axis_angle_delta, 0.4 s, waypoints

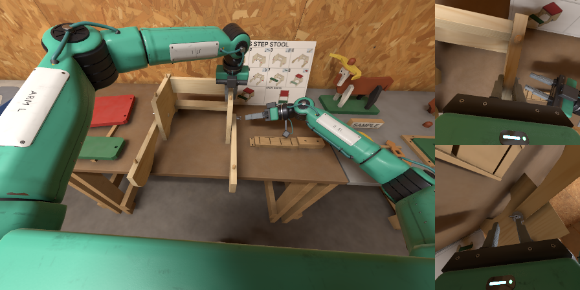R 675 -102 76, 17 91 -37, -77 36 53, 38. L 696 -13 164, 17 0 -99, -1 -100 0, 19. Base. Camera 132 4 537, 63 4 -77, 6 -100 0

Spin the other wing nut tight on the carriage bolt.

right position: -1.1 0.5 0.0; rotation: 0.01 -0.98 0.22 31.3; gripper: 5.0
left position: -0.1 0.0 -0.5; rotation: 0.78 0.63 -0.03 0.3; gripper: 0.0
base: 0.0 0.0 0.0
